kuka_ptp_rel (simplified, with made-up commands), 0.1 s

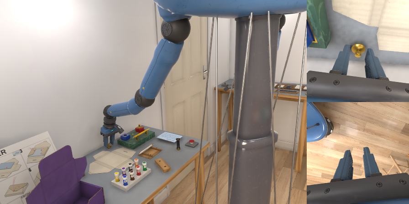R joints 21 13 88 0 -101 95, 490 -371 136, 0 0 -100, 90 -43 0, 26. L joints 31 27 46 0 -59 -1, 547 498 31, 20 13 -97, -51 86 1, 34. Torso joints 817. Base. Camera -845 575 697, 92 -25 -30, -28 -96 -7

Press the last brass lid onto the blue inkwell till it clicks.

R: PTP_REL {A1 -0.01, A2 0.05, A3 -0.10, A4 0.00, A5 0.03, A6 0.01}
L: PTP_REL {A1 -0.02, A2 0.07, A3 -0.14, A4 -0.02, A5 0.06, A6 0.03}
